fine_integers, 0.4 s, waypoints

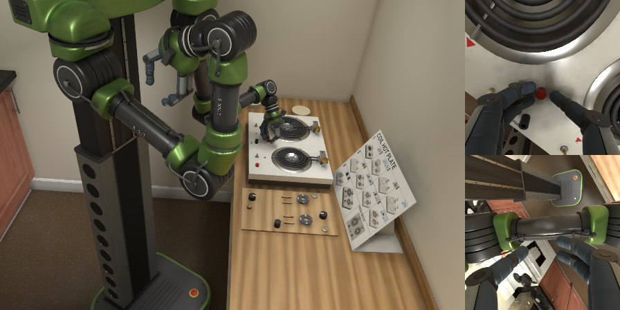R 303 -213 1597, -47 -1 -88, 88 0 -47, 40, tips 0 -29 145, 12 28 146, -12 28 146. L 226 613 948, -3 1 -100, 94 -33 -3, 20, tips 0 19 145, 12 -18 146, -12 -18 147. Base. Camera 830 -824 2049, -38 69 -62, 85 52 6
30267,-21347,159750,-19526,-19540,4968,3991,0,-2908,14542,1152,2793,14630,-1151,2793,14630,22582,61288,94829,-25358,-18070,314,1970,0,1885,14516,1152,-1759,14622,-1151,-1831,14719,0,0,0

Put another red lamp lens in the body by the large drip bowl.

30255,-21351,159750,-19517,-19536,4963,4018,0,-2874,14548,1151,2825,14637,-1152,2825,14637,22589,61282,94692,-25363,-18060,309,1122,0,1478,14511,1151,-1359,14622,-1152,-1231,14619,-9,3,5
